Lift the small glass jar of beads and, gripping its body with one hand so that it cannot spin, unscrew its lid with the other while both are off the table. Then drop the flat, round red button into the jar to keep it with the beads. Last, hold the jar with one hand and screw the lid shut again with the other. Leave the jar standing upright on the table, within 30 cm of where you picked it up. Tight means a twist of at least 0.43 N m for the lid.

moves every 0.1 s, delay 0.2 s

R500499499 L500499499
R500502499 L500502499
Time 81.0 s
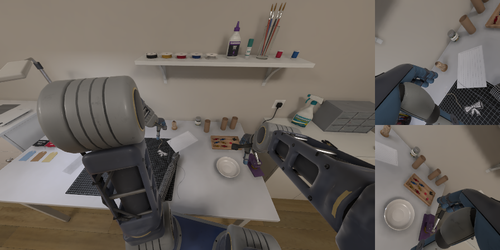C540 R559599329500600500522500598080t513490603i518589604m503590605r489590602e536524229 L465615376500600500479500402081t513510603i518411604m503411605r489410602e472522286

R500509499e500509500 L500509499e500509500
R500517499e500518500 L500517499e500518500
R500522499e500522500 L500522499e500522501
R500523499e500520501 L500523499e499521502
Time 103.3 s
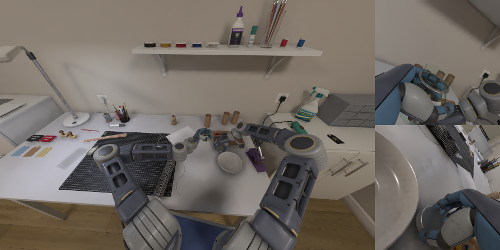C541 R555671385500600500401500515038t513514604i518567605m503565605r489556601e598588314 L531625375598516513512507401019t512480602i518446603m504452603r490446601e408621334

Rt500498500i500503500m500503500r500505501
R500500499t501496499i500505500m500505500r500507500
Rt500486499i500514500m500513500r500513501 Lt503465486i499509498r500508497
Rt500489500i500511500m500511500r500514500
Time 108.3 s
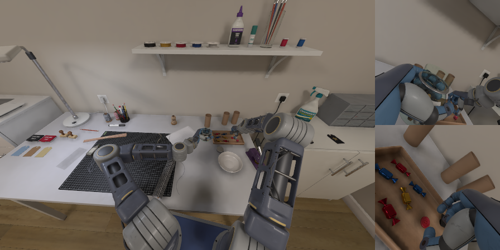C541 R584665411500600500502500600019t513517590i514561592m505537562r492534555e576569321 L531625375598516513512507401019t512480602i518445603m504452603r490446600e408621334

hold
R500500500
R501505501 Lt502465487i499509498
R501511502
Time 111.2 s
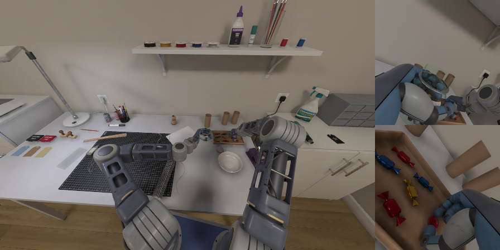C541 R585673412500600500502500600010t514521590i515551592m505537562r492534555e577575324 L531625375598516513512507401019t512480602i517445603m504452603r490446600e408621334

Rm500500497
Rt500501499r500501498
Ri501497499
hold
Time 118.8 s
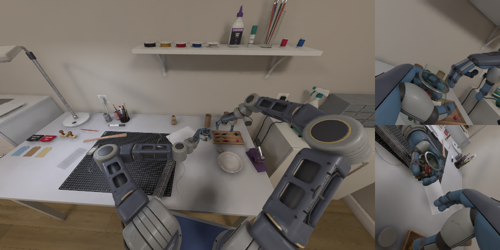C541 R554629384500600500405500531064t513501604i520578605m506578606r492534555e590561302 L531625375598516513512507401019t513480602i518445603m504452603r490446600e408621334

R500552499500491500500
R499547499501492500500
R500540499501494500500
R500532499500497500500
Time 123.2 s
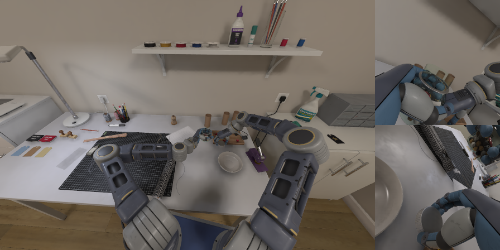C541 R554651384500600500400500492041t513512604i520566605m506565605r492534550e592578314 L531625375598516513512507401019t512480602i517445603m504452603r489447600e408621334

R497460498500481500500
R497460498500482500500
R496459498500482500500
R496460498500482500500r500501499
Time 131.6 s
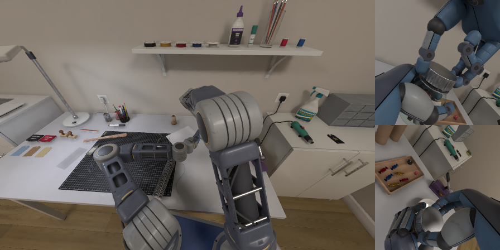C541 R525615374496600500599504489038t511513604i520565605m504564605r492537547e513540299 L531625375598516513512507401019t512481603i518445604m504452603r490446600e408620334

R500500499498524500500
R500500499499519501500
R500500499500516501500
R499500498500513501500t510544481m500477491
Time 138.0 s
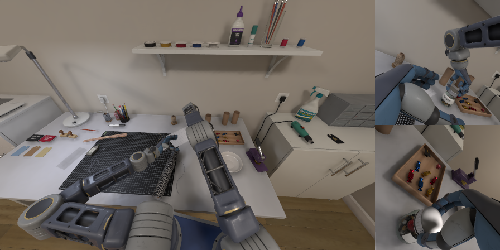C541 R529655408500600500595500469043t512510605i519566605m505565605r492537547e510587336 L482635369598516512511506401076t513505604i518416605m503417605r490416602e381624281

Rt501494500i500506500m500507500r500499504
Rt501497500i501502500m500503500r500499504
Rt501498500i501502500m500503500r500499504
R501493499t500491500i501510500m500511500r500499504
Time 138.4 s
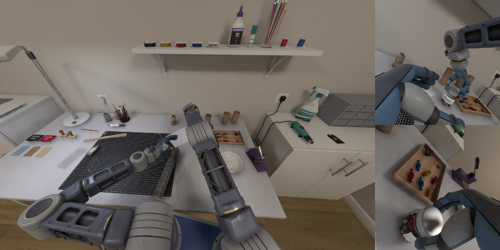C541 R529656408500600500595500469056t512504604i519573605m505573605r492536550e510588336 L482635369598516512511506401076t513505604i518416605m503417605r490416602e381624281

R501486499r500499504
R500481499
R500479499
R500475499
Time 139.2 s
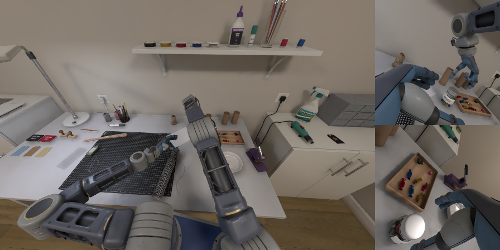C541 R529640408500600500595500470076t512495604i520583605m505584605r492534555e511581334 L482635369598516512511506401076t513505604i518416605m503417605r490416602e381624281

hold
hold
hold
hold
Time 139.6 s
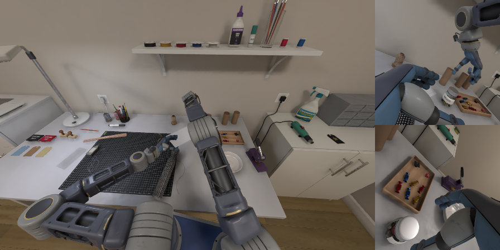C541 R529637408500600500595500470076t512495604i520583605m505584605r492534555e512581334 L482635369598516512511506401076t513505604i518416605m503417605r490416602e381624281

hold
hold
hold
hold
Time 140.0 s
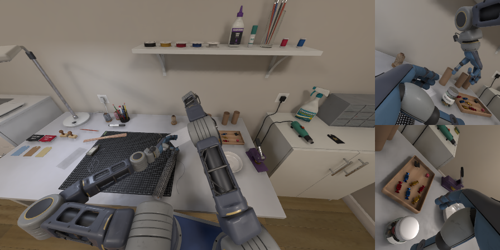C541 R529637408500600500595500469076t512495604i520583605m505584605r492534555e512581334 L482635369598516512511506401076t513505604i518416605m503417605r490416602e381624281

hold
hold
hold
hold
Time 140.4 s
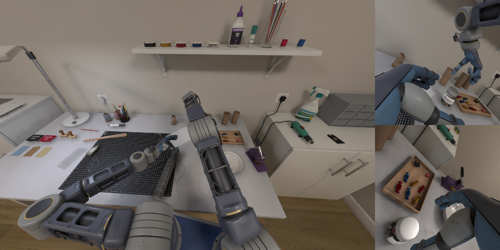C541 R529637408500600500595500470076t512495604i520583605m505584605r492534555e512581334 L482635369598516512511506401076t513505604i518416605m503417605r490416602e381624281

hold
hold
hold
hold
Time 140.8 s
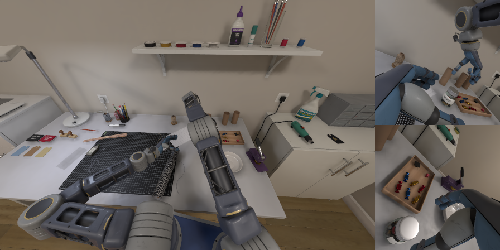C541 R529637408500600500595500470076t512495604i520583605m505584605r492534555e512581334 L482635369598516512511506401076t513505604i518416605m503417605r490416602e381624281

done
